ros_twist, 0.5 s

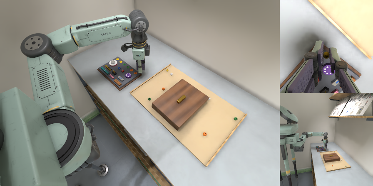R 628 249 75, 0 -1 -100, -68 -73 0, 10. Base. Camera 330 -181 587, 32 48 -81, 81 -59 -3

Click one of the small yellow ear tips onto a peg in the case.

twist: {linear: {x: -0.028, y: 0.226, z: -0.005}, angular: {x: 0.01, y: 0.00, z: 0.10}}
gripper: {position: 0.000}
cmd_vel: {linear: {x: 0.000, y: 0.000}, angular: {z: 0.000}}
